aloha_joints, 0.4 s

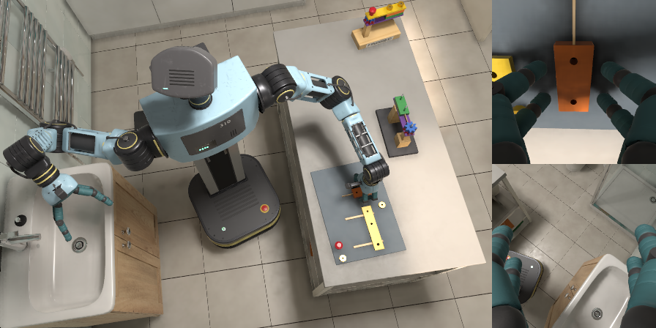R joints 106 134 -42 129 132 -98 78, 220 -407 1356, 66 16 -73, 34 -93 10, 112, tips 19 -66 131, 19 66 131, -19 66 131, -19 -66 131. L joints -1 50 -10 85 50 -78 -10, 389 446 814, 0 -1 -100, -97 23 0, 50, tips 18 33 131, 19 -33 131, -19 -33 131, -19 33 131. Torso joints 810. Base. Camera 668 -76 2379, -35 10 -93, 44 90 -7
[-0.022, 0.869, -0.183, 1.489, 0.876, -1.354, -0.175, 0.45, 0.018, 0.033, 0.131, 0.019, -0.033, 0.131, -0.019, -0.033, 0.131, -0.019, 0.033, 0.131, 1.846, 2.341, -0.731, 2.252, 2.296, -1.713, 1.361, 1.00, 0.019, -0.066, 0.131, 0.019, 0.066, 0.131, -0.019, 0.066, 0.131, -0.019, -0.066, 0.131, 0.810, 0.000, 0.000, 0.000]

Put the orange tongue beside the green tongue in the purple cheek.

[-0.018, 0.855, -0.195, 1.463, 0.863, -1.330, -0.185, 0.45, 0.018, 0.033, 0.131, 0.019, -0.034, 0.131, -0.019, -0.033, 0.131, -0.019, 0.034, 0.131, 1.847, 2.341, -0.732, 2.252, 2.295, -1.713, 1.361, 1.00, 0.019, -0.066, 0.131, 0.019, 0.066, 0.131, -0.019, 0.066, 0.131, -0.019, -0.066, 0.131, 0.810, 0.000, 0.000, 0.000]
